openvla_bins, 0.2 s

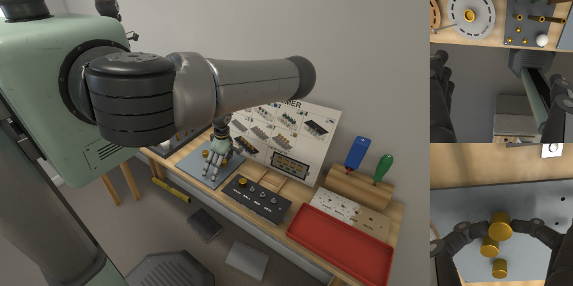R 37 88 918, 7 79 61, -64 50 -58, 23, tips 0 -23 128, 23 96 135, 0 18 130, -23 95 136. L -368 -301 924, 6 79 61, 77 36 -54, 126, tips 0 76 145, 23 -74 147, 0 -74 147, -23 -74 147. Base. Camera 654, -6 -79 -61

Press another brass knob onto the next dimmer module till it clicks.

133 115 104 128 128 128 17 128 128 128 128 125 130 128 127 127 128 125 129 128 128 128 128 128 128 255 128 128 128 128 128 128 128 128 128 128 128 128 128 128 128
